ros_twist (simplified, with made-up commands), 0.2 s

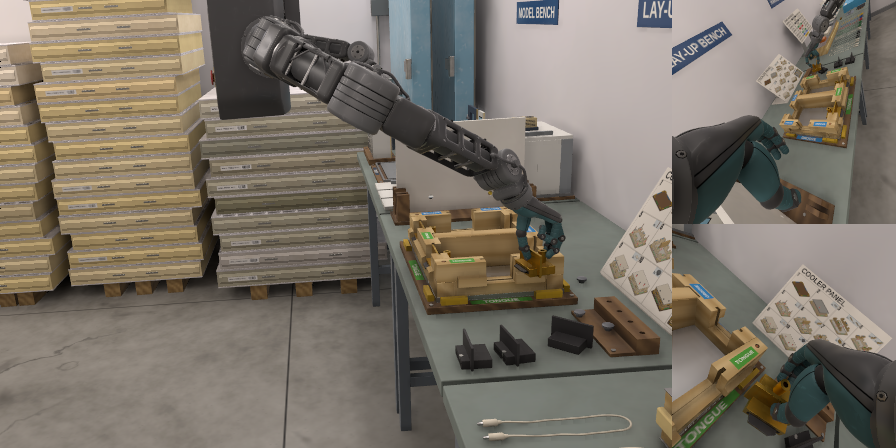R 553 -409 150, 0 0 -100, 100 9 0, 30, tips 16 25 124, 24 71 125, 6 69 125, -10 43 56. L 412 334 344, 0 0 -100, -64 77 0, 53, tips 15 -13 124, 23 -80 125, 6 -81 126, -10 -40 66. Base. Camera -64 -1671 657, 14 94 -30, 98 -16 -6

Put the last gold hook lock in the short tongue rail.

right_twist: {linear: {x: -0.036, y: 0.095, z: 0.069}, angular: {x: -0.01, y: -0.02, z: 1.12}}
right_gripper: {position: 0.015}
right_thumb: {thumb_x: 0.000, thumb_y: 0.000, thumb_z: 0.000}
right_index: {index_x: 0.000, index_y: 0.000, index_z: 0.000}
right_middle: {middle_x: 0.000, middle_y: 0.000, middle_z: 0.000}
right_ring: {ring_x: 0.000, ring_y: 0.000, ring_z: 0.000}
left_twist: {linear: {x: 0.000, y: 0.000, z: 0.000}, angular: {x: 0.00, y: 0.00, z: 0.00}}
left_gripper: {position: 0.052}
left_thumb: {thumb_x: 0.000, thumb_y: 0.000, thumb_z: 0.000}
left_index: {index_x: 0.000, index_y: 0.000, index_z: 0.000}
left_middle: {middle_x: 0.000, middle_y: 0.000, middle_z: 0.000}
left_ring: {ring_x: 0.000, ring_y: 0.000, ring_z: 0.000}
cmd_vel: {linear: {x: 0.000, y: 0.000}, angular: {z: 0.00}}
